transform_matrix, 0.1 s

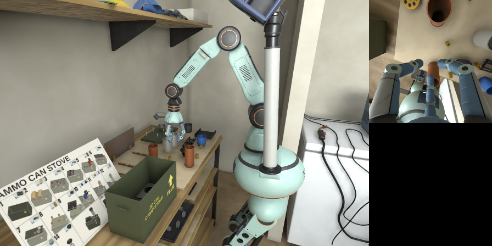R 401 99 175, 0 9 -100, -16 -98 -9, 35, tips 0 -26 147, 22 13 146, -22 13 147. Base. Camera -66 1107 659, 35 -87 -34, -93 -37 0
matrix: 0.986 -0.165 -0.003 0.401 -0.164 -0.983 0.087 0.099 -0.017 -0.085 -0.996 0.175; gripper: 0.035; thumb: 0.000 -0.026 0.147; index: 0.022 0.013 0.146; middle: -0.022 0.013 0.147
base: 0.000 0.000 0.000

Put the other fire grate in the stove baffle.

matrix: 0.919 -0.393 -0.035 0.401 -0.391 -0.918 0.061 0.044 -0.057 -0.042 -0.997 0.167; middle: -0.022 0.012 0.147
